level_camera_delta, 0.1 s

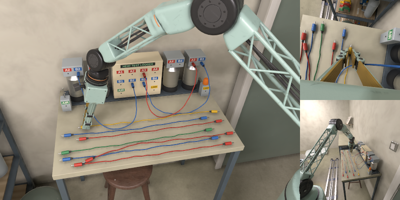R -257 819 818, -27 96 -7, -25 0 97, 12. Base. Camera 847, 2 63 77, 100 -4 0

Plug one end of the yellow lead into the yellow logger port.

R500489498500501500488 B500500500
